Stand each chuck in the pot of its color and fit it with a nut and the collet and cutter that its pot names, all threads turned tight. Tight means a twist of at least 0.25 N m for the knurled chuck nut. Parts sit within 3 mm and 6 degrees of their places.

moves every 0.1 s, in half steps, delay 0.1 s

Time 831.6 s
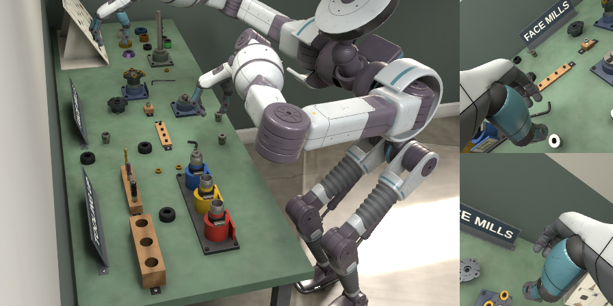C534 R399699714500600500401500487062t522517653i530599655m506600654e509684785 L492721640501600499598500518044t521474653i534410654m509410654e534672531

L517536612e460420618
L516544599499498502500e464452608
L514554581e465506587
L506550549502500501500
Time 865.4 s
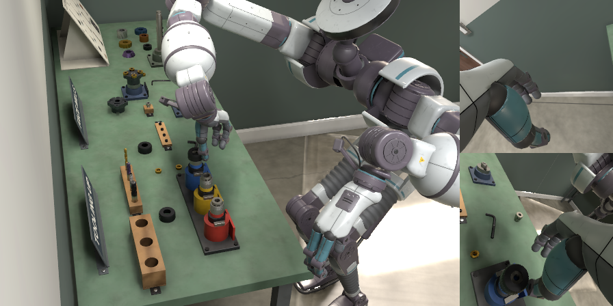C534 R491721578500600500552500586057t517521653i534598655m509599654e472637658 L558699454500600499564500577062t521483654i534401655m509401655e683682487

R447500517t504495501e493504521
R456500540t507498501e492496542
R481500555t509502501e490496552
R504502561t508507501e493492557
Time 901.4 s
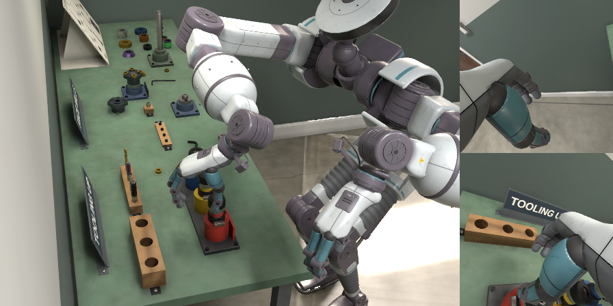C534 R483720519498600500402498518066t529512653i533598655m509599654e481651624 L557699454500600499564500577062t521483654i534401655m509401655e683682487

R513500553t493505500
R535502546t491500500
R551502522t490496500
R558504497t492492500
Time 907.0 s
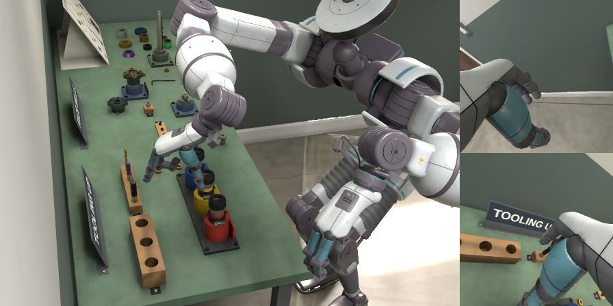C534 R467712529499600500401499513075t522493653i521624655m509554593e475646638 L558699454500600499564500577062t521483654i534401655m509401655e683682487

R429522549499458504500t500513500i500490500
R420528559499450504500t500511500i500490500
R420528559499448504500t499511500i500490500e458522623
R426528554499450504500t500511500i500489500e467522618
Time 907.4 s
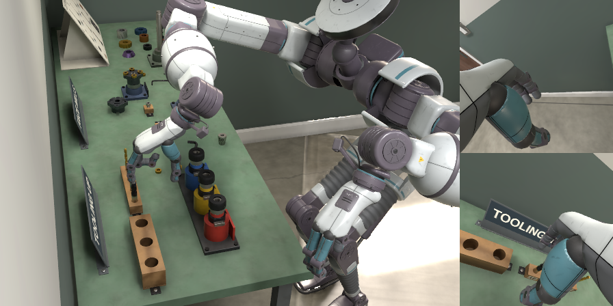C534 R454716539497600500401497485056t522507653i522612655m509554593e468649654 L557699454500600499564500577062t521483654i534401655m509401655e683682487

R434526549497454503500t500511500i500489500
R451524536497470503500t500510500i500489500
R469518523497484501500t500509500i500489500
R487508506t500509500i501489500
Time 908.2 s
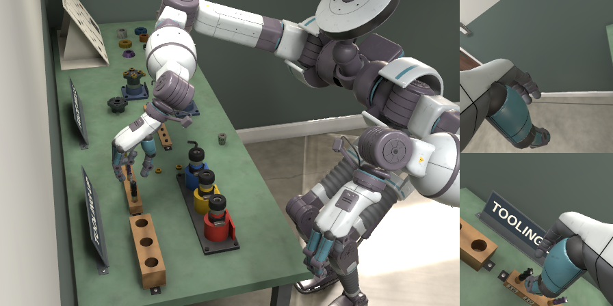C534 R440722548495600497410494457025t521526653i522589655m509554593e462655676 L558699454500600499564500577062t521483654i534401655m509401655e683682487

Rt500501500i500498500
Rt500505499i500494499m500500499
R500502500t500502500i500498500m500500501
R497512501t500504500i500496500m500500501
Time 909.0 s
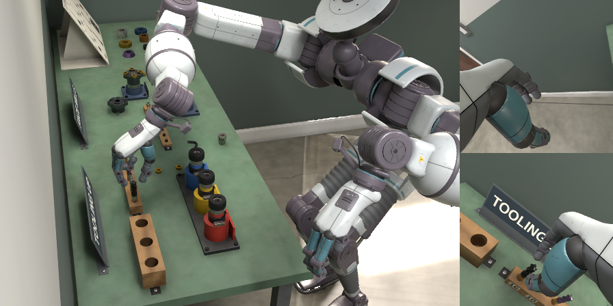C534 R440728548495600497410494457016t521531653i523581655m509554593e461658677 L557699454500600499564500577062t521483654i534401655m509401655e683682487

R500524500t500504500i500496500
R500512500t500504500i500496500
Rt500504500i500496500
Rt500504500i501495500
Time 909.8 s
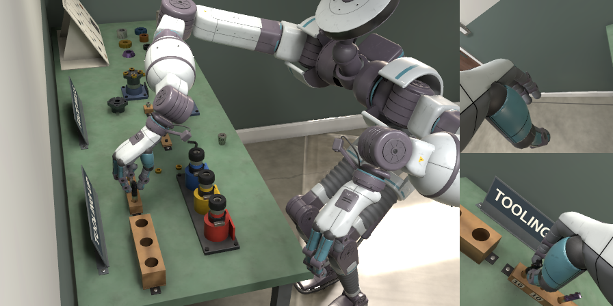C534 R440733548495600497410494457004t522539653i524573655m509554593e461661676 L557699454500600499564500577062t521483654i534401655m509401655e683682487

Rt501508498i501492497m500500496
Rt502512497i502489496
Rt501511497i502489496m500500496
R500498500t501512497i502489497m500500496
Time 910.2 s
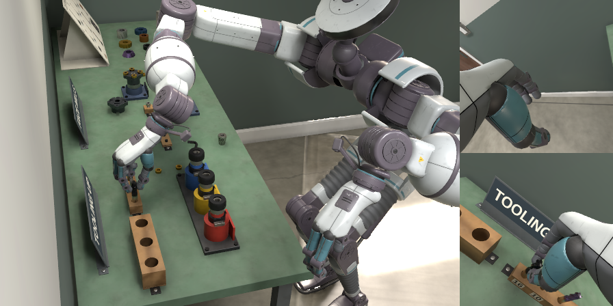C534 R440733548495600497410494457002t522540653i525571655m509554589e461661676 L557699454500600499564500577062t521483654i534401655m509401655e683682487

R500490500m500500496
R500478500m500500496
R500464500m500500496
R504450501500498500500
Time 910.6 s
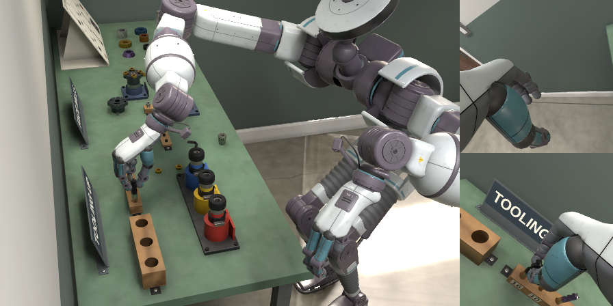C534 R440729548495600497410494457002t521540653i525572655m509554584e461659676 L557699454500600499564500577062t521483654i534401655m509401655e683682487

R515438501500492500500i501488496m500500496e509464512
R532430501500484500500
R557426501500476500500
R580428503500470500500m500501498
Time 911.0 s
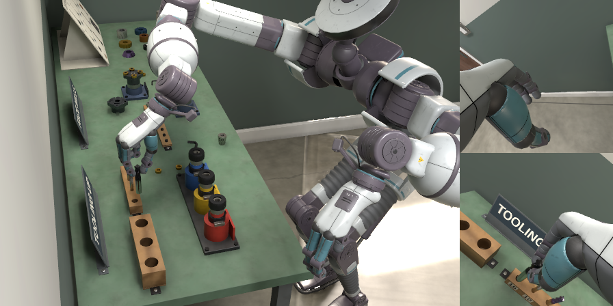C534 R446715548495600496415494448002t521540653i524572655m509554581e463652680 L557699454500600499564500577062t521483654i534401655m509401655e683682487

R595434502500466500500
R604440501500464500500
R606446501501464498500e510472514
R606452501501466498500e510472508
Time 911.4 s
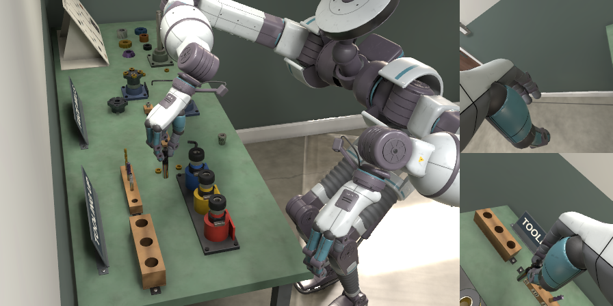C534 R464703548495600495428493431003t521540653i524572655m509555579e464648683 L557699454500600499564500577062t521483654i534401655m509401655e683682487

R603460503501468498500e508480503
R593472501501472498500e508482496
R571492502501482498500e505490491
R549508500501492498500
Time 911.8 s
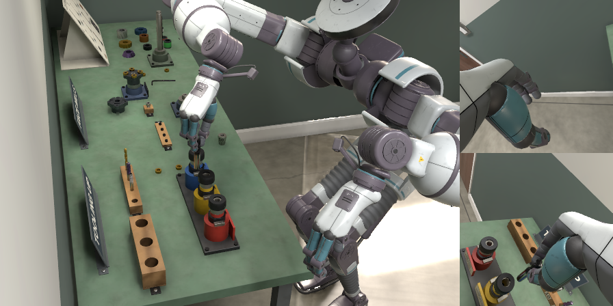C534 R485696549496600495445493417003t521540653i524572655m509555579e466643684 L557699454500600499564500577062t521483654i534401655m509401655e683682487

R523516500
R507514498
hold
hold
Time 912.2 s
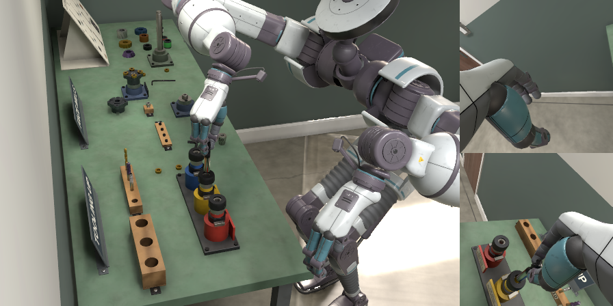C534 R489698548497600495446494416003t521540653i524572655m509555579e466643683 L557699454500600499564500577062t521483654i534401655m509401655e683682487

hold
R500500500
R500504500
R501508498
R501508498
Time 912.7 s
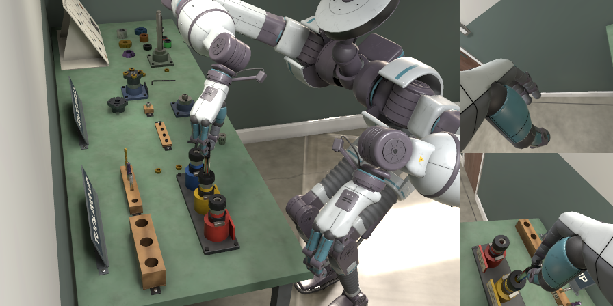C534 R489699548497600495446494416003t521540653i524572655m509555579e466643683 L557699454500600499564500577062t521483654i534401655m509401655e683682487

R500508500
R500508500
R500508500
R500506500
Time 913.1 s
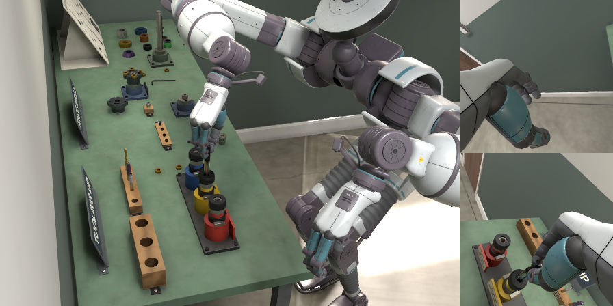C534 R489701548497600495446494416003t521540653i524572655m509555579e465644683 L557699454500600499564500577062t521483654i534401655m509401655e683682487

R498506499
R496504499
R498506499
R500510500
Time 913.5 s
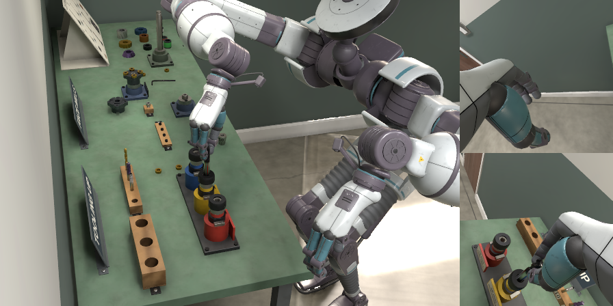C534 R489702548497600495446494416003t521541653i524572655m509555579e465645682 L557699454500600499564500577062t521483654i534401655m509401655e683682487

R500500500
hold
R498500499
hold
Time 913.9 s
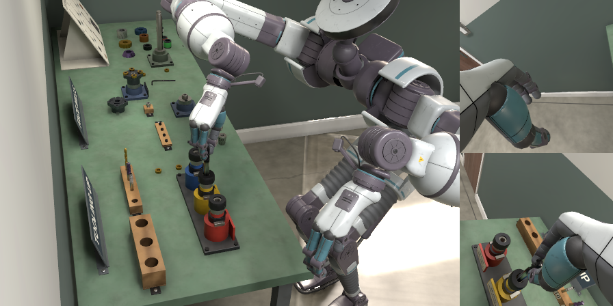C534 R489702548497600495446494416003t521541653i524572655m509555579e465645682 L557699454500600499564500577062t521483654i534401655m509401655e683682487

hold
hold
R500492500
R500484500
R501480498
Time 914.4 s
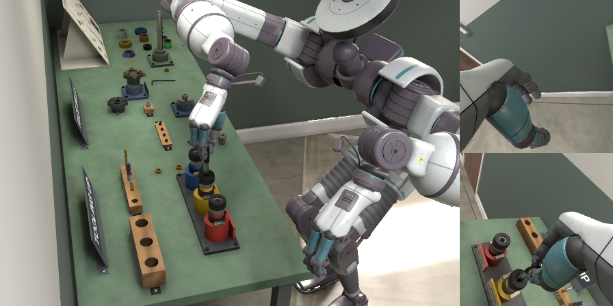C534 R489702548497600495446494416003t521540653i524572655m509555579e465645682 L557699454500600499564500577062t521483654i534401655m509401655e683682487

R500484500t503511497m500501499
hold
R500498500
hold
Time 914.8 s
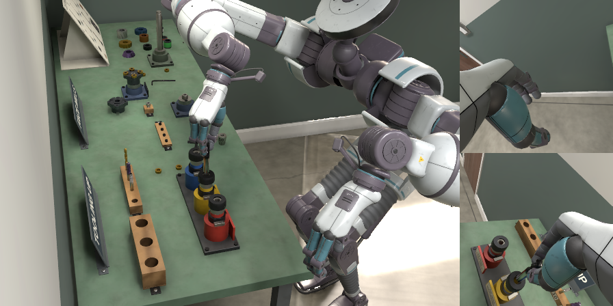C534 R489699548497600495446494416003t522540653i524571655m509556578e465644683 L557699454500600499564500577062t521483654i534401655m509401655e683682487

hold
R502500501
R502504501
R502506501
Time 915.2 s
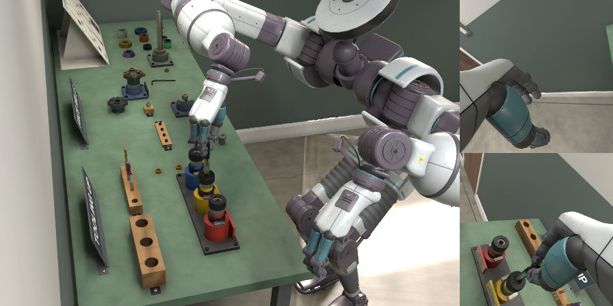C534 R489699548497600495446494416003t523540653i524571655m509556578e465644682 L557699454500600499564500577062t521483654i534401655m509401655e683682487

R502508501
R500508500
R500508500
R500508500
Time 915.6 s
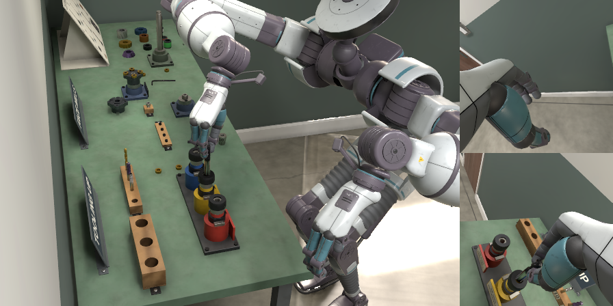C534 R489701548497600495446494416003t523540653i524571655m509556578e465645682 L557699454500600499564500577062t521483654i534401655m509401655e683682487

R498506499
R498504499
R498504499t500512497
R498506499
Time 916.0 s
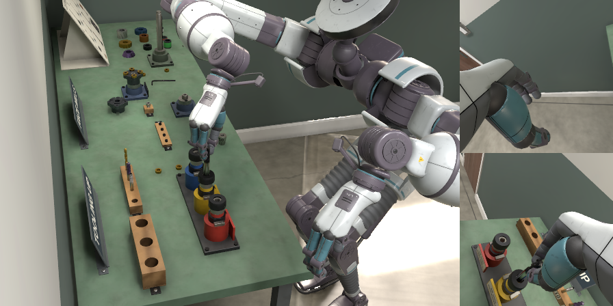C534 R489702548497600495446494416003t523540653i524571655m509556578e465646682 L557699454500600499564500577062t521483654i534401655m509401655e683682487

R500508500
R500510500
R502510501
R502510501
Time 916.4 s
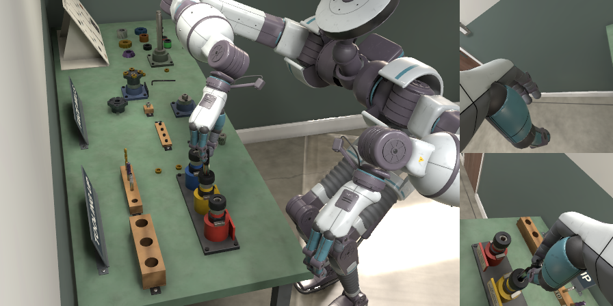C534 R489704548497600495446494416003t522540653i524571655m509556578e464647682 L557699454500600499564500577062t521483654i534401655m509401655e683682487

R502510501
R500510500
R500508500
R500508500
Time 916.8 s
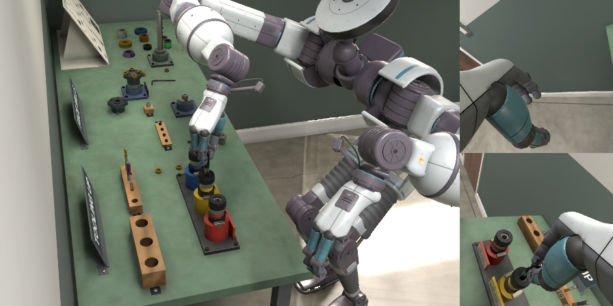C534 R489706548497600495446494416003t522540653i524571655m509556578e464648682 L557699454500600499564500577062t521483654i534401655m509401655e683682487

R500510500
R500512500e499500502
R500510500
R500510500
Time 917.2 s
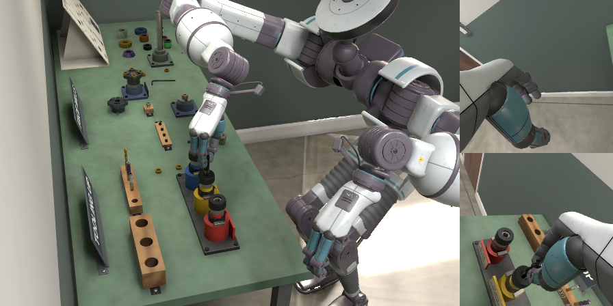C534 R489709548497600495446494416003t522540653i524571655m509556578e464649682 L557699454500600499564500577062t521483654i534401655m509401655e683682487

R502510501
R500508500
R500502500
hold
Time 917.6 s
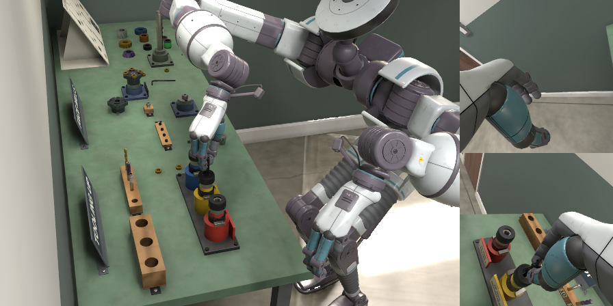C534 R489710548497600495446494416003t522540653i524571655m509556578e463649681 L557699454500600499564500577062t521483654i534401655m509401655e683682487

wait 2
Rt501506498i501494498
R500498500t501500500i500499500
R500496500t500499500i500501500
R500492500
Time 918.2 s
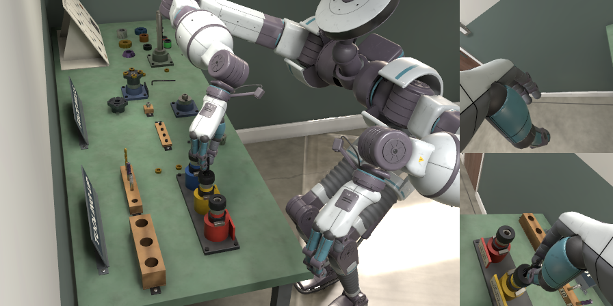C534 R489710548497600495446494416004t522540653i524572655m509556578e463649681 L557699454500600499564500577062t521483654i534401655m509401655e683682487

R500478500t500499500i500501500
R495462502i500501500
R471460517500508500500t500495500i499505500m500500501
R443470535500516500500t500492499i499510499m500500502e504488544
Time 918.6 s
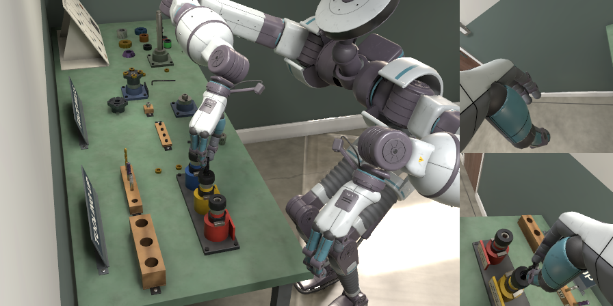C534 R489706548497600495446494416007t522538654i524574655m509556578e464648682 L557699454500600499564500577062t521483654i534401655m509401655e683682487

R417490549500522500500t500494500m500499505e501498556
R402508556500526500500t499498500m500498510e498512559
R396520559500528500500i500502500m500499506e496522558
R396520559500528500500t500502500m500498506e498520559
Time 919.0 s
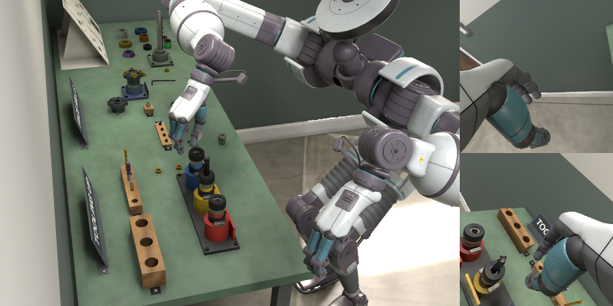C534 R473703557496600495434494425017t522531653i523583654m509555584e464648693 L558699454500600499564500577062t521483654i534401655m509401655e683682487

R397520557500528500500m500499504e501516551
R397520557501528503500m500499504
R399524558501528503500m500500503
R401528558500526500500m500501502
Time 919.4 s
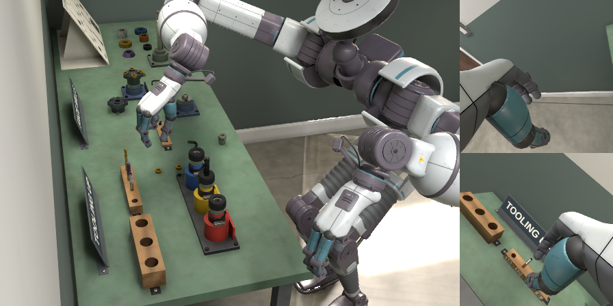C534 R451707570496600496421494440015t521533653i523583655m509553590e464652704 L557699454500600499564500577062t521483654i534401655m509401655e683682487

R407536552500524500500m500501502e499524532
R421540544501522503500e500516519
R449540529501514503500
R476532513
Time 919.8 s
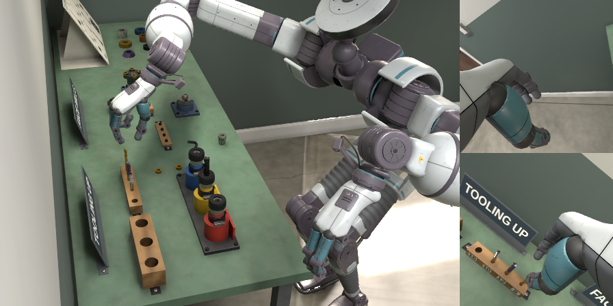C534 R431715581495600497411494455015t521533653i523583655m509554593e464657711 L557699454500600499564501577062t521483654i534401655m509401655e683682487

R492518504500502500500
hold
R503500499
hold
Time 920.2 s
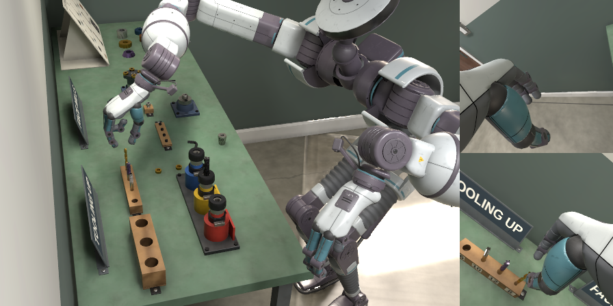C534 R428719583495600497410494457015t521533653i523583655m509554593e463659712 L557699454500600499564500577062t521483654i534401655m509401655e683682487

hold
hold
R501508504t500504500i500498500
R501516509t500505500i500496500
R502526507t500505500
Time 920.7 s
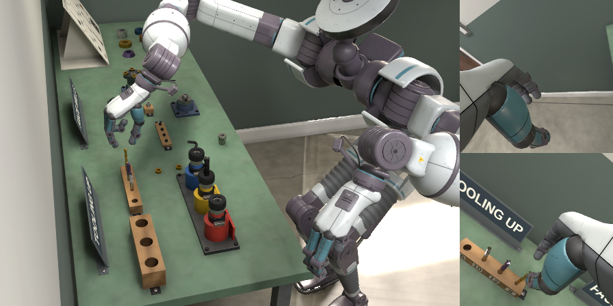C534 R428719583495600497410494457014t522534653i523583655m509554593e463659712 L557699454500600499564500577062t521483654i534401655m509401655e683682487

R501530503t500505500i500496500
R500534500t499504500i500496500
R500532500t499504500i500496500
R500526500t500504500i501496500
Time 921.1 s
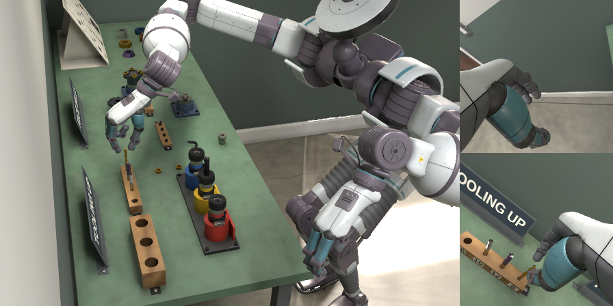C534 R429726584495600497410494457005t521541653i523578655m509554593e463663713 L557699454500600499564500577062t521483654i534401655m509401655e683682487

R500518500t500505500i500496500
R500508500t500505500i500496500
Rt500505500i500496500
Rt500505500i500496500
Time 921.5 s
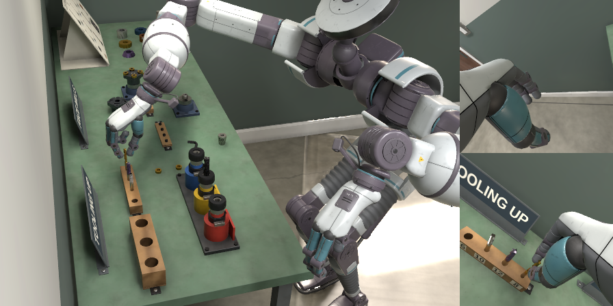C534 R429730584495600497410494457000t521545653i524574655m509554593e462664713 L557699454500600499564500577062t521483654i534401655m509401655e683682487

Rt500502499i500499499
Rt501505498i501495498m500500498
R500502500t501509496i502490496m500499496
Rt501511496i502489496
